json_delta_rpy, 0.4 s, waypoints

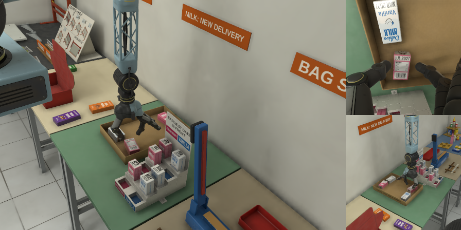R 590 166 79, 7 -1 -100, 96 -27 7, 55, tips 0 -40 176, 30 122 159, 0 38 178, -30 124 157. Camera -39 -698 925, 59 57 -57, 73 -67 8

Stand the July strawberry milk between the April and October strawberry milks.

{"arm": {"position": {"x": 2.9, "y": -2.4, "z": -33.0}, "rotation": {"roll": 0.0, "pitch": -0.6, "yaw": -2.5}, "thumb": {"thumb_x": 0.0, "thumb_y": 0.5, "thumb_z": 0.0}, "index": {"index_x": 0.0, "index_y": 3.6, "index_z": -3.5}, "middle": {"middle_x": 0.0, "middle_y": -0.2, "middle_z": 0.0}, "ring": {"ring_x": 0.0, "ring_y": 0.1, "ring_z": 0.7}}}
